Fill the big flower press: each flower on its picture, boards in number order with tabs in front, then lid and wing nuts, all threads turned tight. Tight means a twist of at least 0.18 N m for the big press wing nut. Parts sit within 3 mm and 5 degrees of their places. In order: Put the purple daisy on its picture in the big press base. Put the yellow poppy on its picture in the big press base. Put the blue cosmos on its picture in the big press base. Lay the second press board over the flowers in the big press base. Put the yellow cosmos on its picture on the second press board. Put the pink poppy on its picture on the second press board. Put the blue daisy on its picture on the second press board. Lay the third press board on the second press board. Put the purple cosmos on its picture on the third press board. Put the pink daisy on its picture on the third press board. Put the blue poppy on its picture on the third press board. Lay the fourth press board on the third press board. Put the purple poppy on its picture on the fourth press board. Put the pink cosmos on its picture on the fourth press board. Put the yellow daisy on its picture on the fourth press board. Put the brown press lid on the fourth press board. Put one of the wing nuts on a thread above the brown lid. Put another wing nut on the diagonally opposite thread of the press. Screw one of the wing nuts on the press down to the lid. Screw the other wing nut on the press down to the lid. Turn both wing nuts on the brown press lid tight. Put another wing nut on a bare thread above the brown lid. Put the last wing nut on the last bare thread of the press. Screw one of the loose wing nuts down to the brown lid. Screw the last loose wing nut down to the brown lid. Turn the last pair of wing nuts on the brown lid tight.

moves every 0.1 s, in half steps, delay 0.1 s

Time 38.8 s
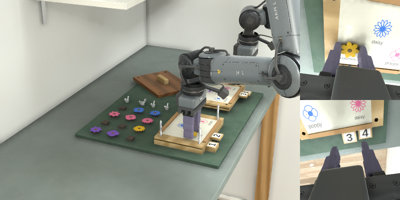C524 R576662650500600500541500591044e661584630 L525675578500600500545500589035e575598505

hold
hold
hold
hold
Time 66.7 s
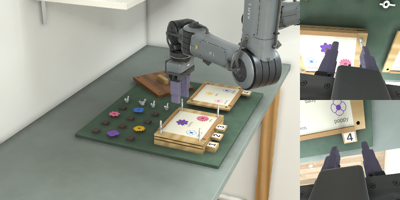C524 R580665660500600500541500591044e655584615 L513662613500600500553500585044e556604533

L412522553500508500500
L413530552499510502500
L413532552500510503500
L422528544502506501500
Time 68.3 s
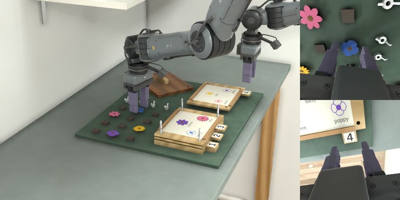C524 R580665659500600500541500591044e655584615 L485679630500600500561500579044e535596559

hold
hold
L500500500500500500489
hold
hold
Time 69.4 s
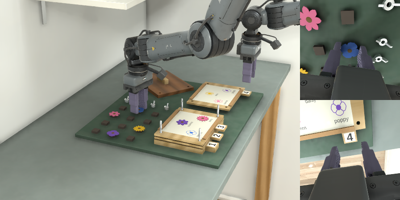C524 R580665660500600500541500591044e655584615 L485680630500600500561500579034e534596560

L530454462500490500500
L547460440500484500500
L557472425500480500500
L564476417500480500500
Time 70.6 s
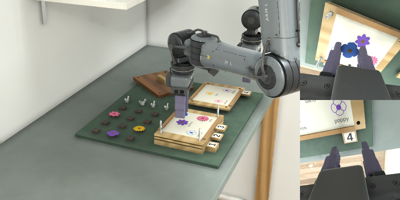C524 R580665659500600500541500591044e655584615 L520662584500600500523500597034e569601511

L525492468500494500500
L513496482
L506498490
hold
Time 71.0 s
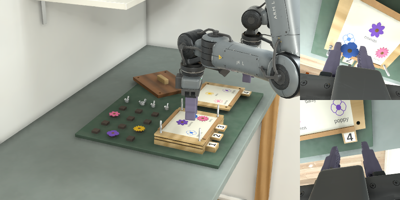C524 R580665660500600500541500591044e655584615 L525660578500600500519500598034e574597502

L501500498
hold
hold
R499530502 L500526500
R496558502e500514537 L499552502500498500500
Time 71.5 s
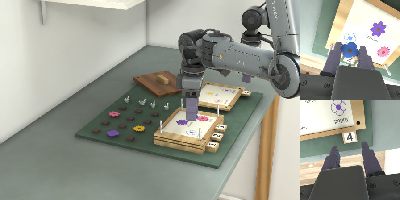C524 R580667660500600500541500591044e655585617 L525663577500600500519500598034e574597502

R499560502e499516538 L499556502
R500550503e496512526 L500546500
R498532499e495506512 L501528498
R498514499e496502505 L500512500
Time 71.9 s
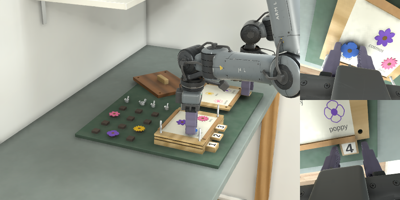C524 R580678660500600500541500591044e654588623 L525673577500600500518500598034e576598505

R500504500e499502502 L499504502
hold
hold
R500500500500500500480 L500500500500500500509
hold
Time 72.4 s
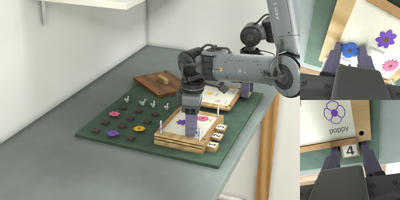C524 R580679660500600500541500591044e654588623 L525673578500600500518500598034e576598505

hold
hold
hold
hold
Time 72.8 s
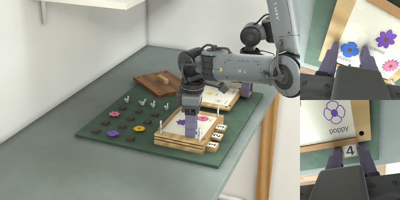C524 R580679660500600500541500591033e654588623 L525673578500600500518500598043e576598505

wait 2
R495470488 L485474503
R488442474 L466448505500502500503
R475436452 L440446511500504500500
R468444433 L419458517500506500500
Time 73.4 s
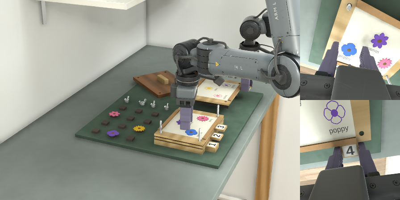C524 R577669654500600500541500591033e659585627 L518665579500600500520500598047e574600509

R463452420 L406474520500506500500
R461462413 L404488520
R461478408 L402504518500504500500
R458490405 L403516517500506500500
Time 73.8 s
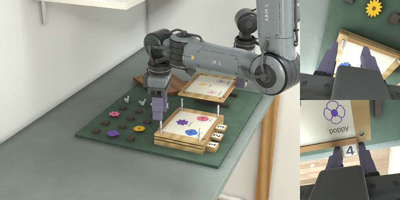C524 R571661638500600501541499591033e659587648 L499661583500600501523499597046e568603520

R456496404 L405524518499506502500
R458498405 L406528517499506502500
R456498404 L413528515500504500500
R456500404 L424524514500504500500
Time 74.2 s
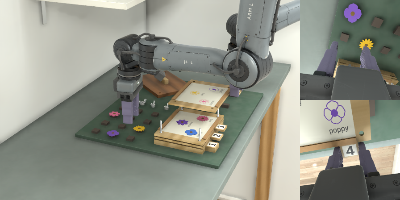C524 R561661615500600501541499591033e636597663 L476668587501600500528500596046e550604536

R458500411 L445518511
R463500423 L465510507
R476502442 L482506503
R483504464 L490504502
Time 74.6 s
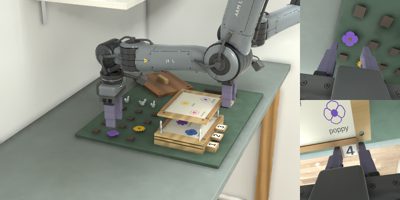C524 R553661598500600500541500591033e621602657 L467671589500600500529500596046e542603540

R492506482 L496502502
R497506492
L500500500
hold
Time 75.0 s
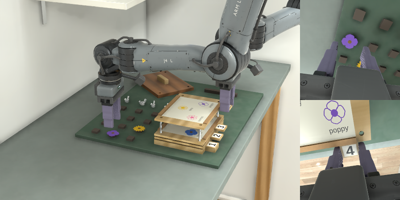C524 R552662595500600500541500591033e620603655 L466671589500600500529500596046e542602540

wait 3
R497504500
R497508500
R500508500
R500510500
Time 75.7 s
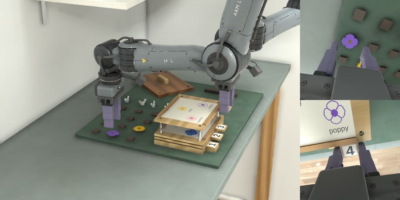C524 R552663595500600500541500591033e620603655 L466671589500600500529500596046e542602540

R500510500
R500508500
hold
R500500500
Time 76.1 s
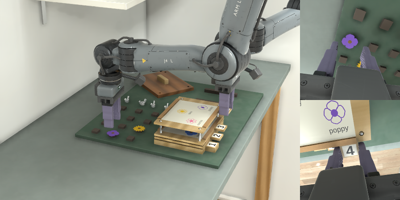C524 R552666595500600500541500591033e620603654 L466671589500600500529500596046e542602540

hold
hold
R500510500 L500518500
R500524500 L500536500
R500528500 L501538498
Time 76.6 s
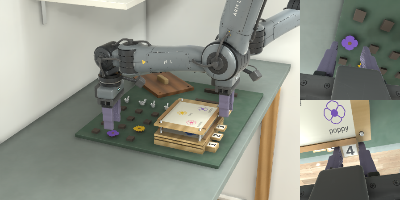C524 R552668595500600500541500591033e620603654 L466675589500600500529500596046e541602541

R500524500 L500532500
R500516500 L500522500
R498508499 L500510500
R498504499 L500504500
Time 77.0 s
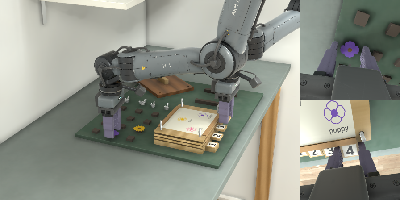C524 R552672595500600500541500591033e620603653 L466680589500600500529500596046e540602542

L500500500500502500500
hold
R499500502500500500511 L500500500500500500486
hold
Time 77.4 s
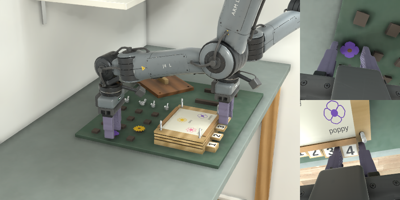C524 R552673595500600500541500591033e620603653 L466680589500600500529500596046e540602542

hold
hold
hold
hold
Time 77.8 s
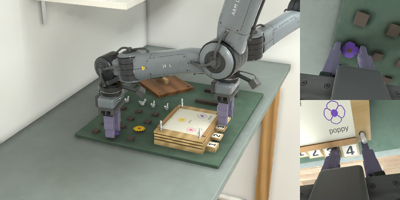C524 R552673595500600500541500591044e620603652 L466680589500600500529500596035e540602542

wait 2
R502466501500498500530
R499434507500494500500
R484434531500484500500
R470452559500476500500 L504496501
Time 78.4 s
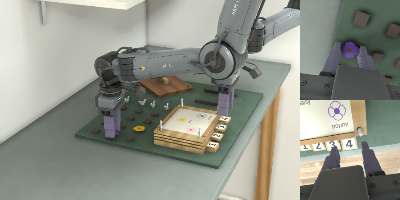C524 R550662598500600500535500593044e621602655 L466680589500600500529500596035e540602542

R462474578500474500500 L523476504500502500500
R457494590501474498500 L549456508500506500500
R454504593501474498500 L577458511500508500500
R454506593502474501500 L595468516500510500500
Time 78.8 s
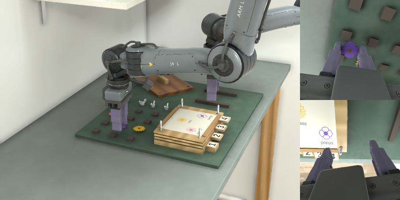C524 R541659617500600500516500599074e626602649 L476673590500600500533500595035e549604537

R456508594502472501500 L605474517500512500500
R454508593502472501500 L606476518500512500500
R453508591500474500500 L605476517500512500500
R453508591500474500500 L605474517498512499500
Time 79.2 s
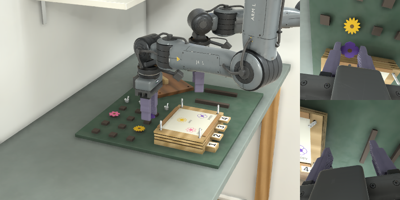C524 R531661638500600499495501600074e622603642 L500667594499600500541500591035e560604526

R453508591502474501500 L603474518500512497500
R453508594502474501500 L605476519501512498500
R453508594503474500500 L601476518500510500500
R453508591502474501500 L593478515500510500500
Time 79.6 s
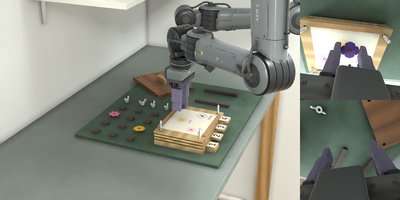C524 R521663659500600500475500597074e609604641 L523661598499600500549500587035e562603516

R453506594502474501500 L569484512e502496483
R456508591500474500500 L546490508500504497500e505498494
R455508588500476500500 L524494505e501500498
R460506579502480501500 L512496505
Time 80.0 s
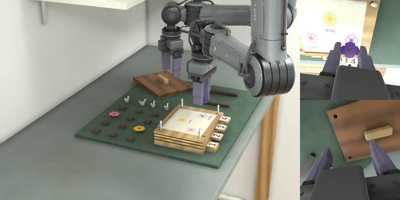C524 R511665679500600499456501590074e594603648 L535658600500600500552500585035e561602513

R473504559502488501500 L504498501
R483502538
R490502521
R494502510
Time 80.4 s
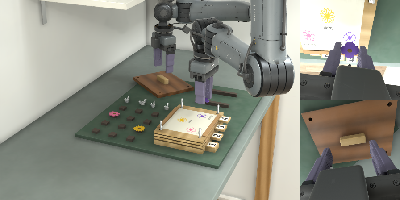C524 R506665688500600500451500587074e588601653 L535658600500600500552500585035e561602513

R498500506
hold
R500500500
hold
L500504500
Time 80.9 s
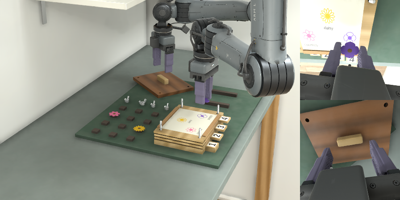C524 R506665689500600500452500587074e588601654 L535658600500600500552500585035e561602513

L499526502
L499548502
L500554500500502500500
L500546500
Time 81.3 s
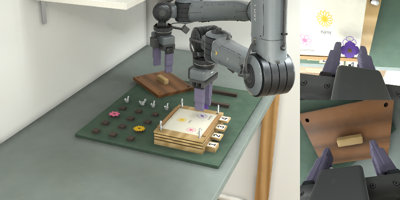C524 R506666689500600500452500588074e588601654 L535665600500600500553500585035e562603514

L500530500
L500512500502500501509
L498504499
hold
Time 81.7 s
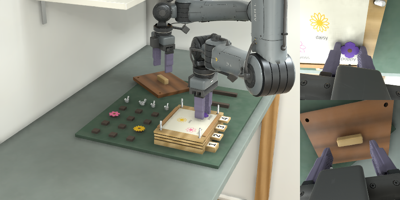C524 R506666689500600500452500588074e588601654 L535671600500600500553500585035e562603515

hold
hold
hold
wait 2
L481474507
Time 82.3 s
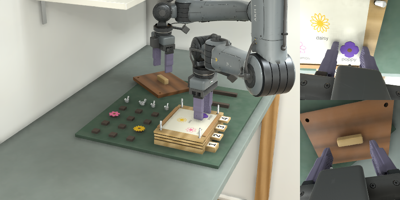C524 R506666689500600500452500587074e588601654 L535671600500600500553500585044e562603515

L456450515500498500503
L427452524
L409468529500498500500
L400486533500496500500
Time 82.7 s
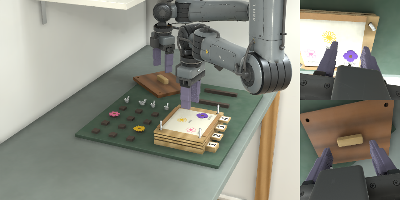C524 R506666689500600500452500587074e588601654 L520662605500600501552499585047e560604523

L397500533
L396512532499496502500
L396518532
L399520531500498500500
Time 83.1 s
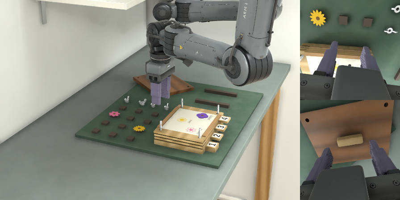C524 R506666689500600500452500588074e588601654 L500663611500600500550500587047e554604535

L399522531500496500500
L399522531
L399520531502496501500
L413518528
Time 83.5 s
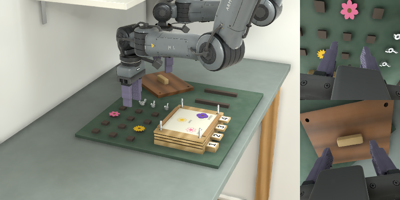C524 R506665689499600500452500588074e588601654 L477668618501600500548500588047e539600550

L431516522
L461510511
L487502502
hold
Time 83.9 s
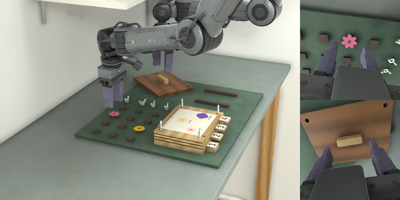C524 R506665689499600500452500587074e588601654 L465671622500600500547499588047e527593560

hold
L500518500
L501538498
L501540498
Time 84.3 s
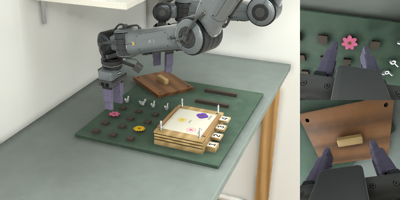C524 R506666689500600500452500587074e588601654 L465675622500600500547500588047e526593561

L500532500
L500520500
L502510501
hold
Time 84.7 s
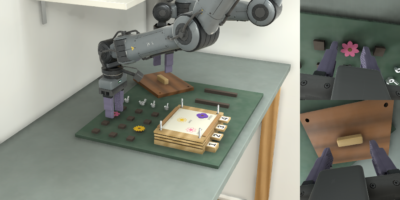C524 R506666689500600500452500587074e588601654 L465680622500600500547500588047e525591562

hold
L500500500500500500486
hold
hold
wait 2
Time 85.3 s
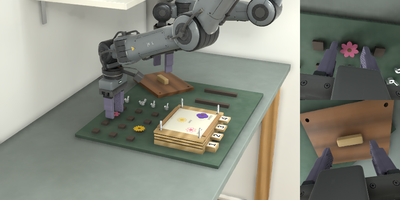C524 R506666689500600500452500587074e588601654 L465680622500600500547500588035e525591562

hold
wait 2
L516476487
L534456473500498500500
L558460455500496500500
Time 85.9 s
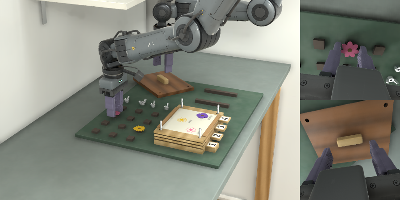C524 R505665689499600500452500588074e588601654 L466678622500600501547500588035e527593560

L573470444498494499500
L581476440498494499500
L581476440500494500500
L581476437500494500500
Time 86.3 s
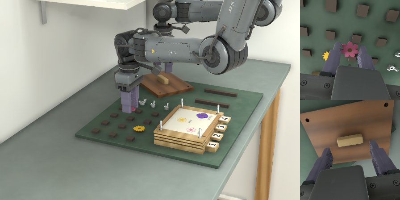C524 R506666689500600500452500587074e588601654 L483669609500600500543500590035e547603541

L581478437498494499500
L581478440498494499500
L581478440500496500500
L579478439500496500500
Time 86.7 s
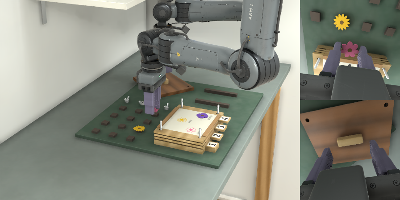C524 R506665689500600500452500587074e588601654 L501664596500600500539500592035e562604524

L579478439500494500500
L575480444498494499500
L567484450498496499500e541476435
L547488464e531480452
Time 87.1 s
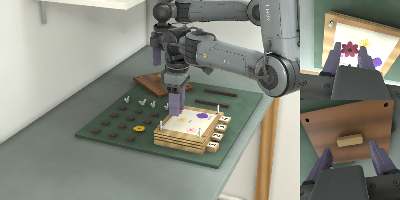C524 R506666689500600500452500587074e588601654 L518659582500600500536500593035e573599507

L530494478
L518496489
L509498492
hold
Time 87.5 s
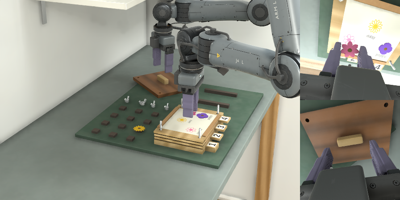C524 R506666689500600500452500588074e588601654 L524658578500600500535500594035e575597503

hold
L502500501
hold
L500504500
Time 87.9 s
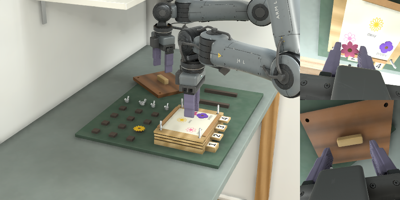C524 R506666689500600500452500588074e588601654 L525658578500600500535500594035e575597503

L500526500
L501550498
L503554500
L502546501
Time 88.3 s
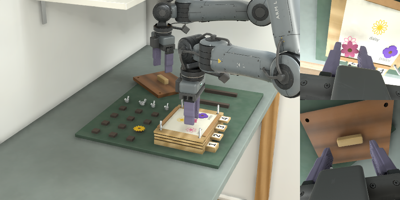C524 R506666689500600500452500588074e588601654 L525667577500600500535500594035e575598503

L500530500
L500514500500500500509
hold
hold
